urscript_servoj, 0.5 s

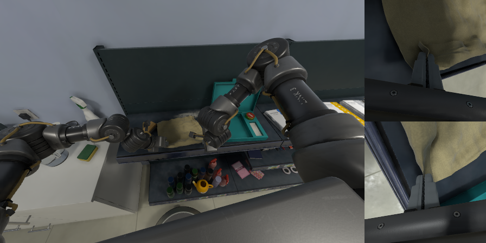R joints 101 17 -131 135 -68 -41 123, 439 -208 21, 43 -5 -90, 89 -13 43, 2. L joints 74 24 -94 115 -50 -33 145, 474 -4 21, 30 -52 -80, -41 -83 38, 2. Torso joints 860. Base. Head -13 49. Camera 127 -17 578, 65 -14 -75, -22 -98 0
servoj([1.7589, 0.3025, -2.2919, 2.3573, -1.1842, -0.7069, 2.1487]) # right
rq_move(251) # right
servoj([1.2839, 0.4110, -1.6335, 2.0152, -0.8685, -0.5809, 2.5286]) # left
rq_move(251) # left
set_torso([0.860])
set_base([0.000, 0.000, 0.0000])
set_head([-0.2182, 0.8488])

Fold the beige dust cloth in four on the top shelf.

servoj([1.7579, 0.2903, -2.2979, 2.3582, -1.1944, -0.7134, 2.1762]) # right
rq_move(255) # right
servoj([1.2949, 0.4093, -1.6404, 2.0076, -0.8614, -0.5532, 2.4095]) # left
rq_move(255) # left
set_base([0.000, 0.000, 0.0002])
